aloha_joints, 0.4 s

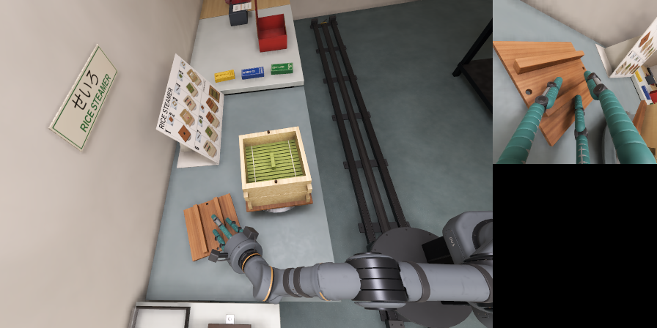R joints -35 34 65 62 105 -47 37, 849 -89 41, 60 -64 -48, 33 -35 88, 54. Torso joints 578. Base. Camera 625 132 813, 15 -51 -85, -99 -3 -16
[-0.609, 0.589, 1.136, 1.078, 1.835, -0.824, 0.644, 0.42, 0.578, 0.000, 0.000, 0.000]

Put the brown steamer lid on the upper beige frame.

[-0.636, 0.625, 1.153, 1.045, 1.860, -0.813, 0.603, 0.19, 0.578, 0.000, 0.000, 0.000]
